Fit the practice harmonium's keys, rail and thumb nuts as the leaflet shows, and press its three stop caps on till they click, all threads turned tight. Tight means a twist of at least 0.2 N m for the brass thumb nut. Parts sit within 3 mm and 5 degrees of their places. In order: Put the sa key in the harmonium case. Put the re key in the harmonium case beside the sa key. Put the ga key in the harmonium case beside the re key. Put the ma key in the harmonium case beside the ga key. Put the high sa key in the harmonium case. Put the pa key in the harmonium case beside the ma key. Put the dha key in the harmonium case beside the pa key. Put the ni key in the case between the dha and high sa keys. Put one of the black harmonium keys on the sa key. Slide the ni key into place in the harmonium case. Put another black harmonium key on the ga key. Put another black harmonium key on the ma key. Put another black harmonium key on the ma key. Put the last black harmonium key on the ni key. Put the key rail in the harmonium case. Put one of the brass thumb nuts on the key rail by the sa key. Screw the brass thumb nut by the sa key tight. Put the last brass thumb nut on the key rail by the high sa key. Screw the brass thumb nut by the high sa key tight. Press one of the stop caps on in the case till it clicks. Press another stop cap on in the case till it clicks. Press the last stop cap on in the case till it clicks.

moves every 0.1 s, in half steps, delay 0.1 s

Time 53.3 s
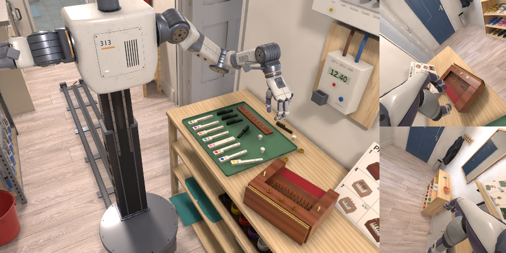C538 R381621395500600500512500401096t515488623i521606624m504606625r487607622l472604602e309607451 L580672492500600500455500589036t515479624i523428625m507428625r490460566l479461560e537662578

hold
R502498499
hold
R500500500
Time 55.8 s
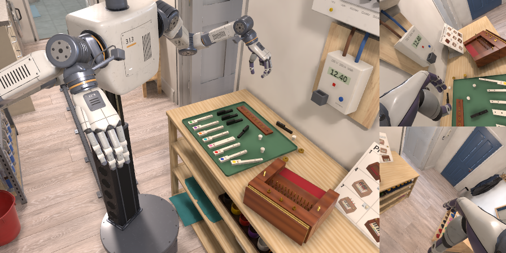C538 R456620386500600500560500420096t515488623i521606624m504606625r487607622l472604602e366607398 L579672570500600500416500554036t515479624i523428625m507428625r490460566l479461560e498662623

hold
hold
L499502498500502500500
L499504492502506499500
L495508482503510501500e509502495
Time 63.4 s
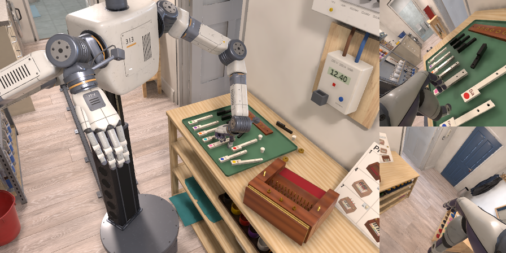C538 R456620386500600500560500420096t515488623i521606624m504606625r487607622l472604602e366607398 L546750538499600502546502411036t515479624i523428625m507428625r490460566l479461560e548650573

hold
hold
hold
L500490500t500497500i500501500m500501500
L500478500t501488498i500505499m499505499r500499498l500500498
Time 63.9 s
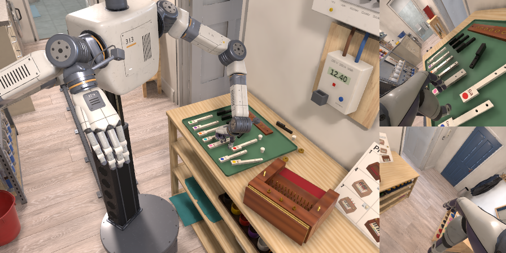C538 R456620386500600500560500420096t515488623i521606624m504606625r487607622l472604602e366607398 L546750538499600502546502411036t515479624i523428625m507428625r490460566l479461560e548650573

L502452499t500495500i500502500m499502500r500499500l500500499
L500428500497500499500t501488498i500506499m500506499r500500498l500500498
L500410500t499505501i500499501m500499501r500500501l500500501
L498402501e517446534
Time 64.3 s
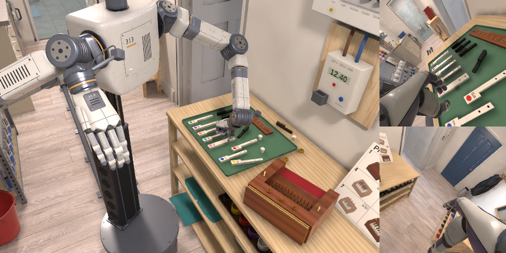C538 R456620386500600500560500420096t515488623i521606624m504606625r487607622l472604602e366607398 L546739538500600501546501411021t516468623i523433625m506432624r490460565l479461558e550645577

L500404500500500500500
L500414500500500500500
L500440500
L500464500
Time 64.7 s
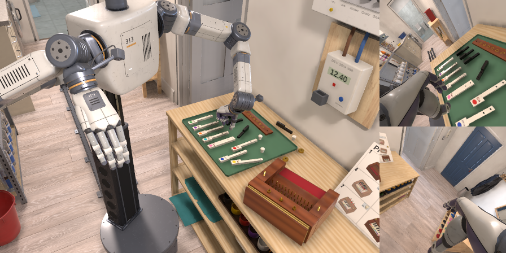C538 R456620386500600500560500420096t515488623i521606624m504606625r487607622l472604602e366607398 L546720538500600500546500411030t515476624i523431626m506430625r490459566l479461559e553635584

L500486500500500500500
L500496500
L500500500
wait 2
B503498495
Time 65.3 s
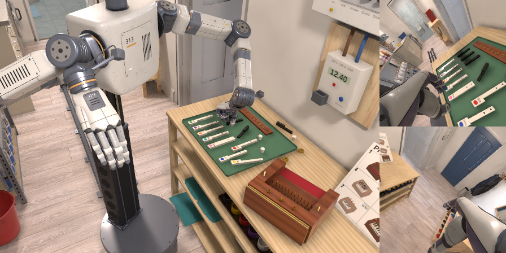C538 R456620386500600500560500420096t515488623i521606624m504606625r487607622l472604602e366607398 L546717538500600500546500411031t515476624i523431626m506430625r490459566l479461559e553633585

B510494482
B521488464
B531483449
B537481440
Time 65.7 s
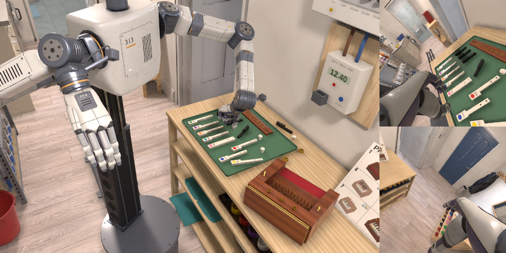C538 R450619383500600500556500417096t515488623i521606624m504606625r487607622l472604602e361607397 L548717529500600499541499409031t515476624i523431626m506430625r490459566l479461559e558633574

B539482438
B537485443
B529490456
B517495473
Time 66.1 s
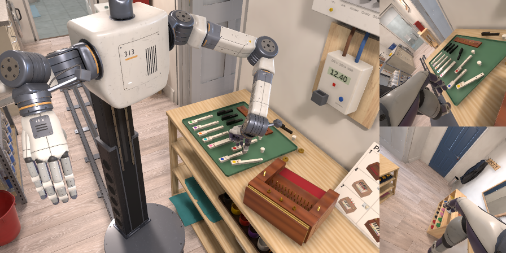C538 R434621362500600501541501409096t515488623i521606624m504606625r487607622l472604602e349607396 L556717490500600500524500403031t515476624i523431626m506430625r490459566l479461559e573633536

hold
hold
hold
hold
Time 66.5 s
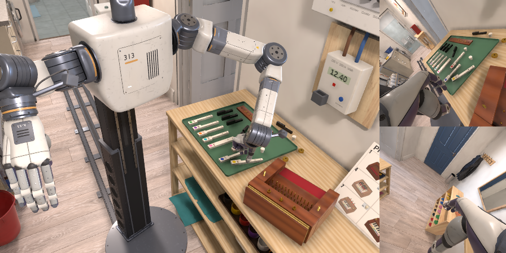C538 R429620360500600500536500407096t515488623i521606624m504606625r487607622l472604602e346607396 L557717482500600500520500402031t515476624i523431626m506430625r490459566l479461559e577633525

hold
hold
hold
hold
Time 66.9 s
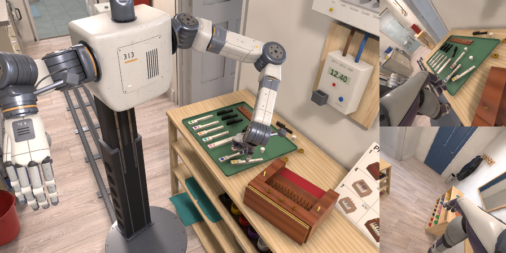C538 R429620360500600500537500407096t515488623i521606624m504606625r487607622l472604602e346607397 L557717482500600500520500402031t515476624i523431626m506430625r490459566l479461559e577633526

hold
L500498506
L501498515
L504496533500498500500
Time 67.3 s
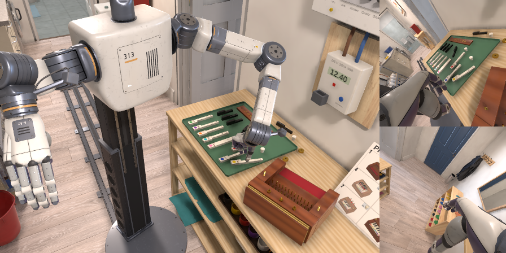C538 R429620360500600500537500407096t515488623i521606624m504606625r487607622l472604602e346607396 L557717483500600500520500402031t515476624i523431626m506430625r490459566l479461559e577633526

L505494554
L506492577500496500500
L507494596500494500500
L508506610503490501500
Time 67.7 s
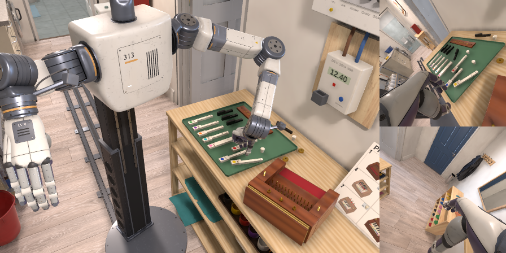C538 R429620360500600500537500407096t515488623i521606624m504606625r487607622l472604602e346607396 L558716493500600500521500402031t515476624i523431626m506430625r490459566l479461559e577630536

L509524614503488501500
L509554614503486501500
L509580614502482499500
L511598612500480500500
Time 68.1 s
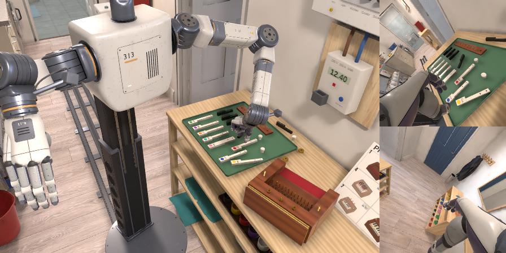C538 R429620360500600500537500407096t515488623i521606624m504606625r487607622l472604602e346607397 L560721516500600501529501404031t515476624i523431626m506430625r490459566l479461559e574626554

L510602603501480502500
L509598586501482502500
L507586568500484500500e495530491
L503558542500490500500
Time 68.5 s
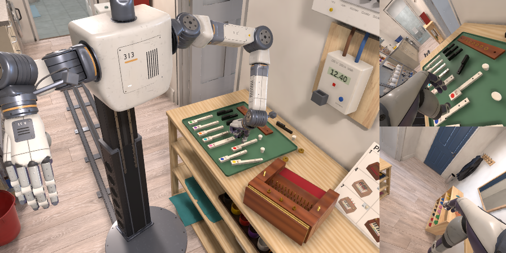C538 R429620360500600500537500407096t515488623i521606624m504606625r487607622l472604602e346607397 L562742537499600502542502409031t515476624i523431626m506430625r490459566l479461559e570630560

L502534523500496500500
L501514508
L499504503
hold
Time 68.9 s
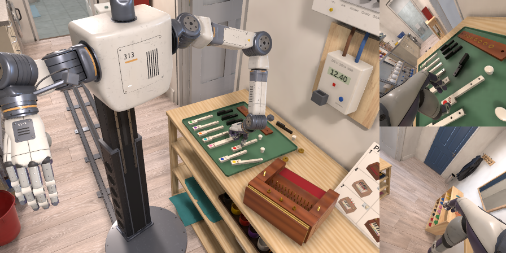C538 R429620360500600500537500407096t515488623i521606624m504606625r487607622l472604602e346607396 L562750543499600501547502412031t515476624i523431626m506430625r490459566l479461559e570633558

hold
hold
L500512500
L499524498502498499500
L499530498
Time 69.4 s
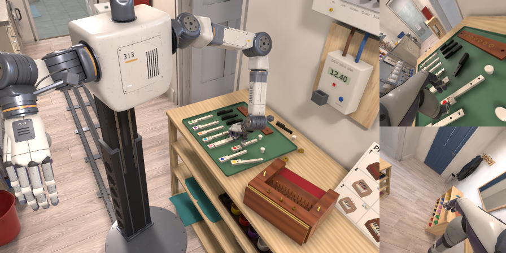C538 R429620360500600500537500407096t515488623i521606624m504606625r487607622l472604602e346607396 L562752543499600502547502412031t515476624i523431626m506430625r490459566l479461559e570633558

L501528497
L500526500
L500520500
L500512500
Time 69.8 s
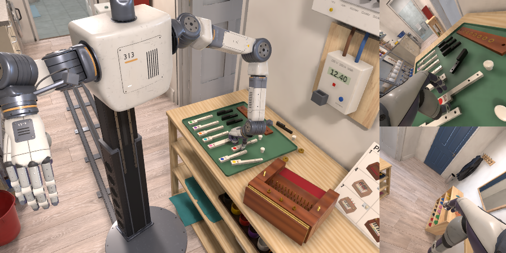C538 R429620360500600500537500407096t515488623i521606624m504606625r487607622l472604602e346607396 L562758543499600502547503412031t515476624i523431626m506430625r490459566l479461559e569638554

hold
hold
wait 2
L500504500
L500508500
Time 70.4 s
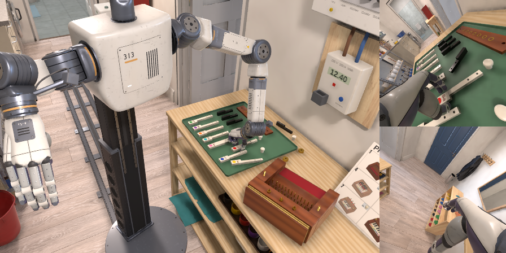C538 R429620360500600500537500407096t515488623i521606624m504606625r487607622l472604602e346607396 L562759543499600502547502412031t515476624i523431626m506430625r490459566l479461559e569639554

L500508500
L500506500
L500500500
hold
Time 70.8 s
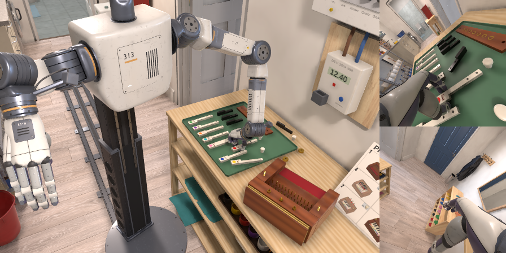C538 R429620360500600500537500407096t515488623i521606624m504606625r487607622l472604602e346607396 L562760543499600502547502412030t515476624i523431626m506430625r490459566l479461559e569640553

hold
hold
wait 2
Lt500495500i500506500m500505500
hold
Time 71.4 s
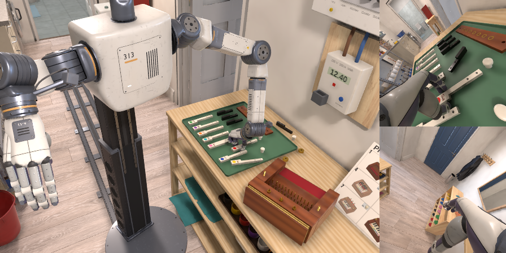C538 R429620360500600500536500407096t515488623i521606624m504606625r487607622l472604602e346607396 L562760543499600502547502412031t515476624i523431626m506430625r490459566l479461559e569640553

Lt500495500i500506500m500505500
Lt500496500i500506500m500505500
Lt500501500i500501500m500505500
Lm500505500
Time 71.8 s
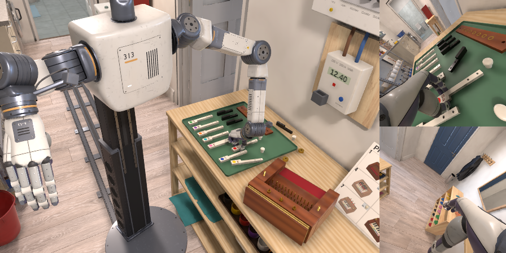C538 R429620360500600500537500407096t515488623i521606624m504606625r487607622l472604602e346607396 L562760543499600502547502412020t515472625i524437626m506436626r490459566l479461559e569640553

Lt501493498i499505498m500502498
Lt502485496i499508497m500503497r500500497l500500498
L500498500t502480494i499510497m500506497l501500497
L500486500r500500497
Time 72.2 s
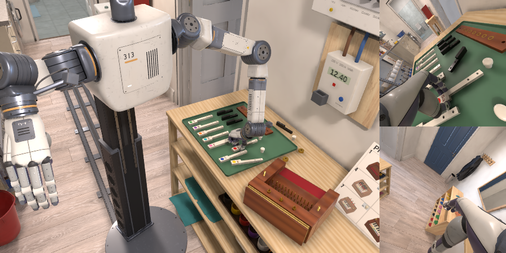C538 R429620360500600500537500407096t515488623i521606624m504606625r487607622l472604602e346607396 L562760543499600502547502412019t515471624i524438625m506438625r490459564l478461558e569640553

L500466500t502483495r500500497l501499497
L505430496499494498500
L510398488497486499500r500500497l500500498
L522378472494470496500r500500497l500500498
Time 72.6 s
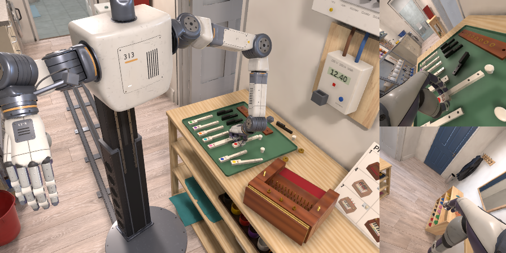C538 R429620360500600500537500407096t515488623i521606624m504606625r487607622l472604602e346607396 L563749542500600502550502413018t515471624i524438625m506438625r490459561l479460555e570635557

L530370456489452494500
L541378439482434487500r499499497l500499498
L548394428480422480500
L550432423479416474500
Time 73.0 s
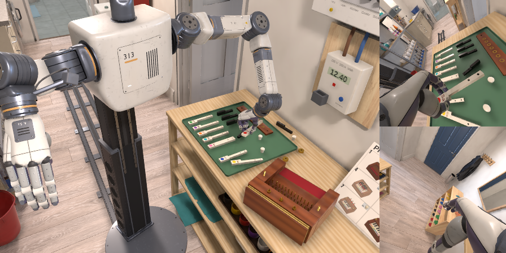C538 R429620360500600500537500407096t515488623i521606624m504606625r487607622l472604602e346607397 L570724532508599494577490437018t515471624i524438625m506438625r490459558l479459552e567619570

L553464420482412469500r500499499l500499499
L554486417486412465500
L554496413493412466500
L554502411497412471500
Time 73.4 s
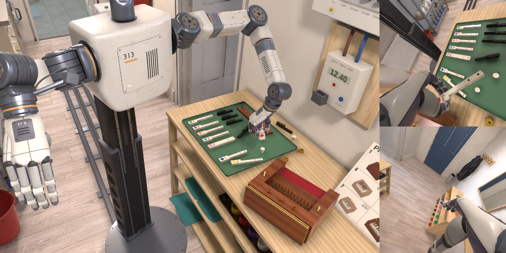C538 R429620360500600500537500407096t515488623i521606624m504606625r487607622l472604602e346607396 L581717516534594496594466494018t515471624i524438625m506438625r490458556l478458551e566614573

L557504410500412477500e528522449
L558502411500414483500
L563500412500414489500
L562500414497414499500
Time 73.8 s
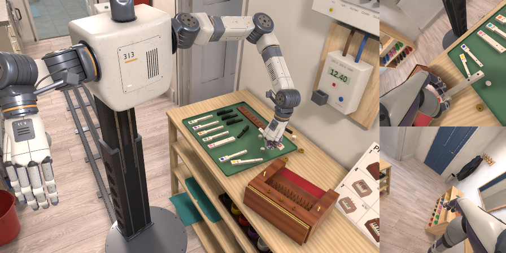C538 R429620360500600500536500407096t515488623i521606624m504606625r487607622l472604602e346607396 L594717499542588522574453547018t515471624i524438625m506438625r490458556l478458551e571619564

L562500416491414504500
L563498418481414507500
L562500421475416507500
L562500423470416505500e506516466
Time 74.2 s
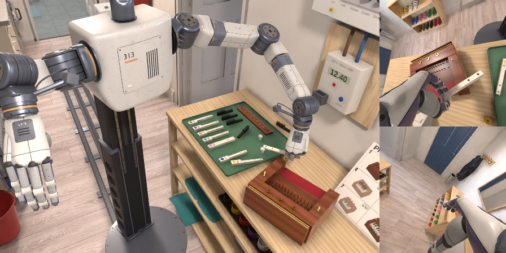C538 R429620360500600500537500407096t515488623i521606624m504606625r487607622l472604602e346607397 L606717483520592534534461585018t515471624i524438625m506438625r490458556l478458551e575625551

L561500425466418500500e505512473
L561500425462418495500e501514480
L558504427462418491500
L553518431469422486500e497534469
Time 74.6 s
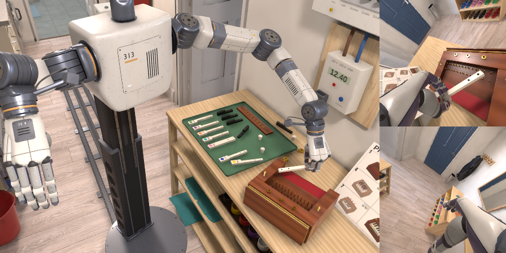C538 R429620360500600500537500407096t515488623i521606624m504606625r487607622l472604602e346607396 L618717466504598518478483596018t515471624i524438625m506438625r490458556l478458551e576628545

L546532435475432486500e489558461
L536544448483444489500e484566457
L528548461490458491500
L516542479497476493500
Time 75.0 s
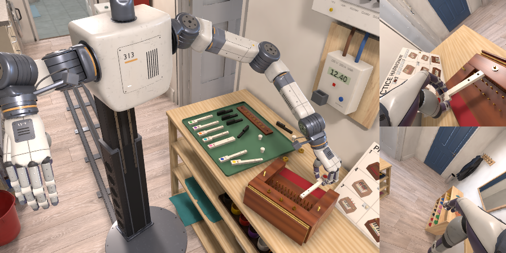C538 R429620360500600500536500407096t515488623i521606624m504606625r487607622l472604602e346607396 L627723454506600505437500578018t515471624i524438625m506438625r490458556l478458551e574637537

L505530492500490496500
L502516499
L500506500
hold
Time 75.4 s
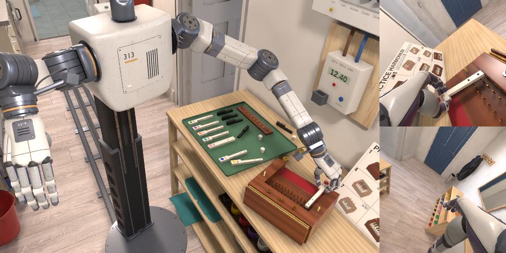C538 R429620360500600500537500407096t515488623i521606624m504606625r487607622l472604602e346607396 L628729451508600505431502573018t515471624i524438625m506438625r490458556l478458551e572643531

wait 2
L501502502498498501500
L503506501496494501500
L504510500496494501500t503483496i498510497m499507497r500499499
L504510499
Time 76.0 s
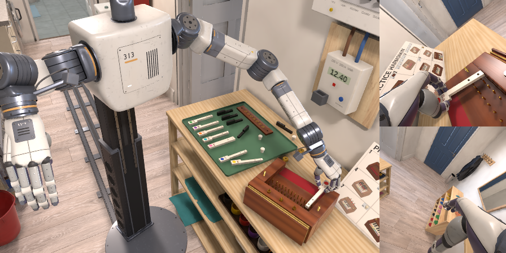C538 R429620360500600500537500407096t515488623i521606624m504606625r487607622l472604602e346607396 L629729452507600504430503571018t515471624i524438625m506438625r490458556l478458551e572644531

L499510498
L497510499
L497510499
L500508500
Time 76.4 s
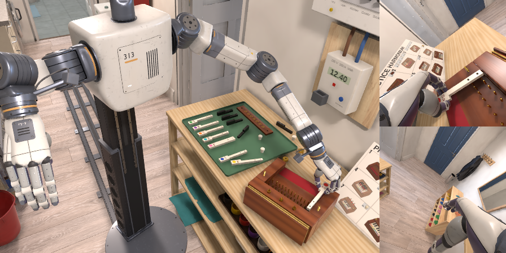C538 R429620360500600500536500407096t515488623i521606624m504606625r487607622l472604602e346607397 L629731451507600503429503570018t515471624i524438626m506438625r490457556l478458551e572645530

L500506500
hold
hold
hold
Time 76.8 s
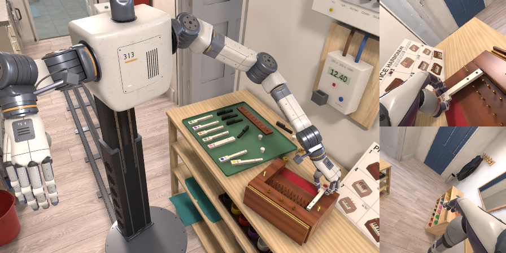C538 R429620360500600500536500407096t515488623i521606624m504606625r487607622l472604602e346607397 L629732451507600503429503571018t515471625i524438626m506438625r490457556l478458551e571645530

L500492500
L500482500
L500478500
L500482500
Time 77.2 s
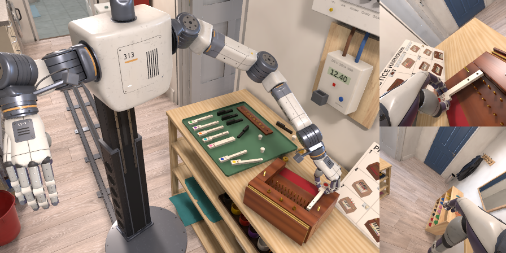C538 R429620360500600500537500407096t515488623i521606624m504606625r487607622l472604602e346607397 L629730451507600503429503570018t515471625i524438626m506438625r490457556l478458551e572645530

hold
hold
hold
hold
L502504499500502500500
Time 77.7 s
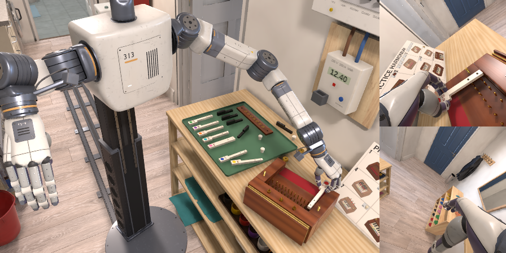C538 R429620360500600500537500407096t515488623i521606624m504606625r487607622l472604602e346607397 L629729451507600503429503570018t515471625i524438626m506438625r490457556l478458551e572644531

L502508499500504500500
L502510499
L499510498
L499510498
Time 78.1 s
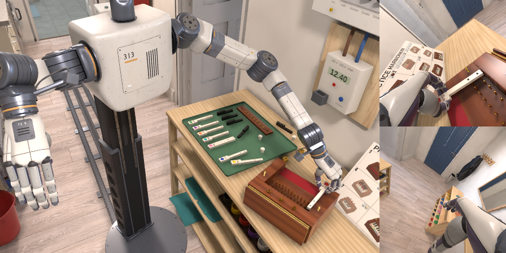C538 R429620360500600500537500407096t515488623i521606624m504606625r487607622l472604602e346607397 L629730451507600503430503572018t515471625i524438626m506438625r490457556l478458551e572644531

L497510499
L498508501
L500508500t501483495m500506498
hold
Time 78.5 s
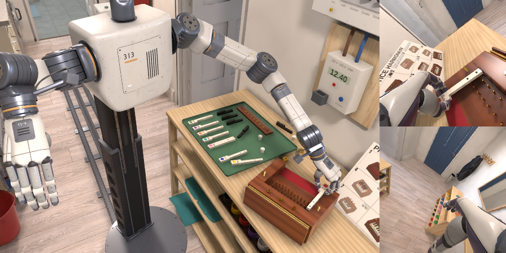C538 R429620360500600500537500407096t515488623i521606624m504606625r487607622l472604602e346607396 L629732451507600503430503572018t515471625i524438626m506438625r490457556l478458551e571645530

hold
hold
L500490500
L500482500
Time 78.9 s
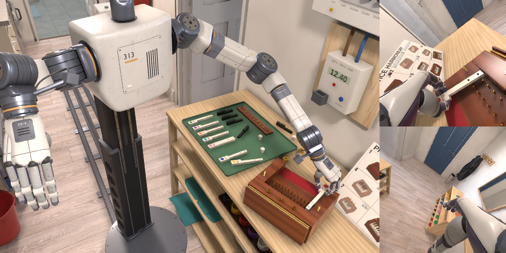C538 R429620360500600500537500407096t515488623i521606624m504606625r487607622l472604602e346607396 L629732451507600503430503572018t514471624i524438626m506437625r490457556l478458551e571645529

L501478502
L498482501
hold
hold
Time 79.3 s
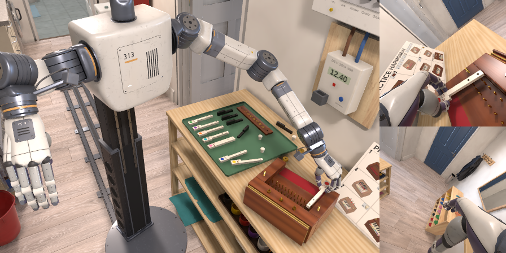C538 R429620360500600500537500407096t515488623i521606624m504606625r487607622l472604602e346607396 L629728451507600503430503572018t514471624i524438626m506437625r490457556l478458551e572644531

L502500499
hold
hold
L500502500499500498500
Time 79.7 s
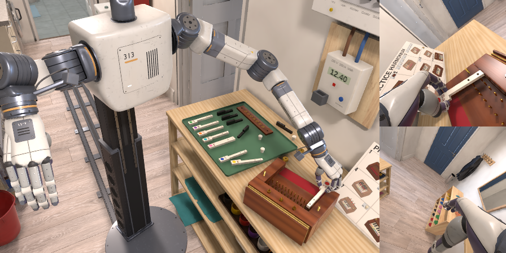C538 R429620360500600500536500407096t515488623i521606624m504606625r487607622l472604602e346607397 L629728451507600503430503572018t514471624i524438626m506437625r490457556l478458551e572644531

L501506502500498496500
L499510503502496495500
L498510501
L498510501
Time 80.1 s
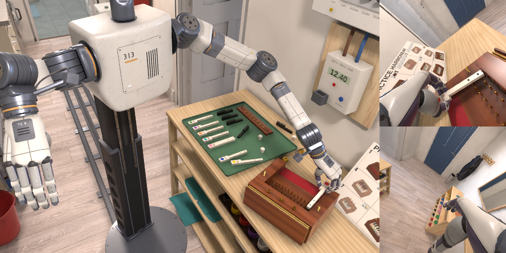C538 R429620360500600500537500407096t515488623i521606624m504606625r487607622l472604602e346607397 L629730451510599504429504571018t514471624i524438626m506437625r490457556l478458551e572645531

L499510498
L499510498
L499508498
L501506502
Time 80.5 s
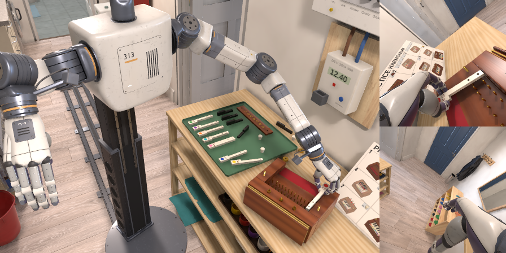C538 R429620360500600500536500407096t515488623i521606624m504606625r487607622l472604602e346607397 L629732451510599504429504570018t514471624i524438626m506437625r490457556l478458551e571646530

hold
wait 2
Lt501491498i499506499m500503499
Lt501500500i500501500m500501500
Lt500502500i500498500m500498500
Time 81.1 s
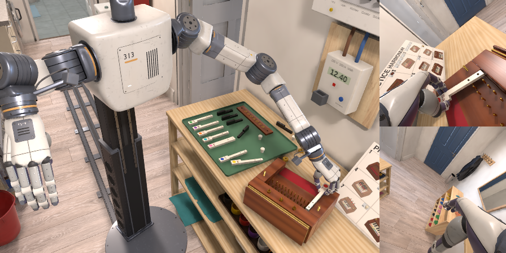C538 R429620360500600500537500407096t515488623i521606624m504606625r487607622l472604602e346607397 L629732451510599504429504570018t514471624i524438626m506437625r490457556l478458551e571646530

Lt500504500i500496500m500496500
Lt500504500i500495500m500495500
Lt500502500i500495500r500500501l500500501
Lr500500503l501502503
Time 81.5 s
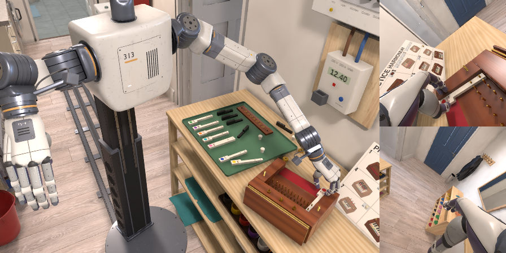C538 R429620360500600500537500407096t515488623i521606624m504606625r487607622l472604602e346607396 L629732451510599504429504570026t514475625i524434626m506433626r490457556l478458551e571646530

Lr500501504l501503504
Lr500502506l501503504
Lt501499500r500501504l500501505
L500496500r500499503l500499503
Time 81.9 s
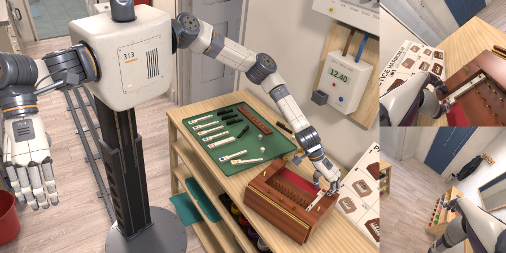C538 R429620360500600500537500407096t515488623i521606624m504606625r487607622l472604602e346607397 L629732451510599504429504570029t514476625i524431626m506432626r490459560l479461555e571646530

L498488501r500500502l500499503
L493476509500508500500r500500502e509476524
L481464524498520501500
L468456544499534503500r500501501
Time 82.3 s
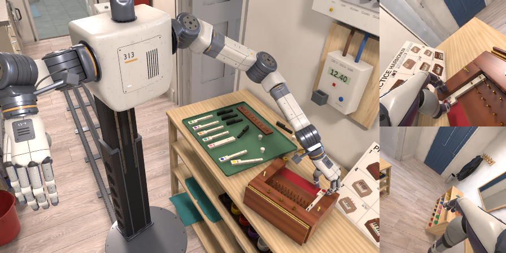C538 R429620360500600500536500407096t515488623i521606624m504606625r487607622l472604602e346607397 L628730452510599504431504572028t515475625i524431626m506432626r490459564l479461559e572644532

L453456563499546503500r500501501
L448464571499554503500
L448480567499552503500r500500501
L454490558499546503500
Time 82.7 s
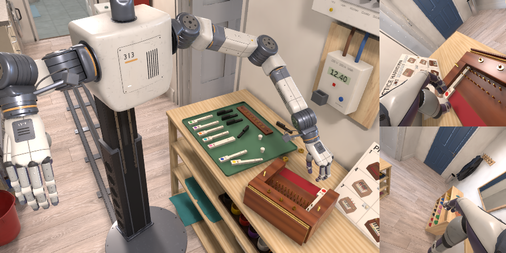C538 R429620360500600500537500407096t515488623i521606624m504606625r487607622l472604602e346607396 L620722463510600500455504589028t515475625i524431626m506432626r490460565l479461560e574633548

L458496552501542502500
L457498555501544502500e478500554
L448500565500552504500e471510558
L444500573500556504500e468508557
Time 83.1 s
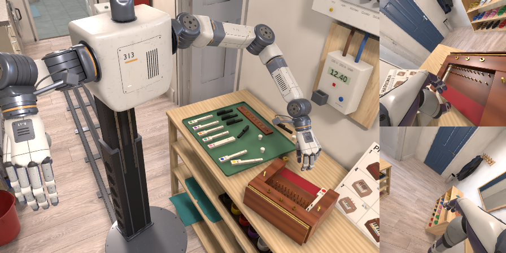C538 R429620360500600500537500407096t515488623i521606624m504606625r487607622l472604602e346607397 L611720474509600498485504599028t515475625i524431626m506432626r490460566l479461560e571628559

L438498584499566503500e474494550
L431498593499574503500e482478541
L425500599500580504500
L423500602501582504500
